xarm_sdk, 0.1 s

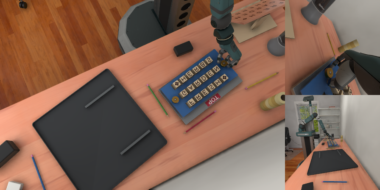R -33 558 802, 22 12 -97, -47 88 0, 18, tips 7 24 123, 17 68 124, 6 45 63. Base. Camera 477 768 1849, -10 -22 -97, -90 44 0
arm.set_servo_cartesian([-32.9, 558.3, 802.0, 179.7, 14.8, -152.0])
arm.set_gripper_position(156)
arm.move_thumb(7.0, 23.9, 122.5)
arm.move_index(17.1, 68.4, 124.3)
arm.move_middle(6.0, 44.6, 62.8)
base.move(0.0, 0.0, 0.0)

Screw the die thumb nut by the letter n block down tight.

arm.set_servo_cartesian([-33.6, 556.8, 798.9, 180.2, 14.5, -151.8])
arm.set_gripper_position(157)
arm.move_thumb(6.3, 23.3, 122.5)
arm.move_index(17.9, 68.8, 124.6)
arm.move_middle(6.0, 44.7, 62.8)
